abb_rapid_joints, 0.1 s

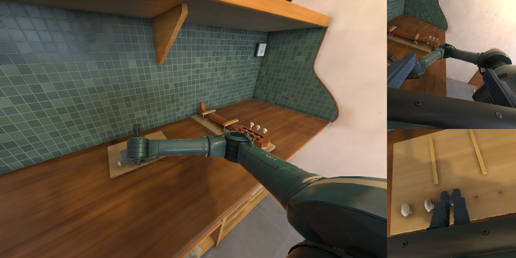R joints 71 18 -80 94 -151 79 70, 587 -9 40, 72 6 -69, 10 -100 2, 8. L joints 53 46 0 116 -51 79 -7, 347 164 381, 2 -99 -13, -98 -5 19, 110. Torso joints 422. Base. Head -26 32. Camera 110 -39 430, 76 -37 -53, -44 -90 0
T_ROB_R: MoveAbsJ [71.2,17.7,-79.8,94.3,-151.3,79.2,70.5], vmax, fine, tool0;
T_ROB_R: g_MoveTo 7.8;
T_ROB_L: MoveAbsJ [52.7,45.6,0.0,115.6,-51.3,78.7,-6.7], vmax, fine, tool0;
T_ROB_L: g_MoveTo 110.0;
Set_torso [422.0];
Set_base [0.0,0.0,0.0];
Set_head [-26.0,32.0];

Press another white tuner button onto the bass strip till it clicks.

T_ROB_R: MoveAbsJ [71.8,22.7,-78.3,99.5,-149.4,80.3,69.4], vmax, fine, tool0;
T_ROB_R: g_MoveTo 0.0;
T_ROB_L: MoveAbsJ [52.8,45.5,-0.2,115.7,-51.4,78.7,-6.6], vmax, fine, tool0;
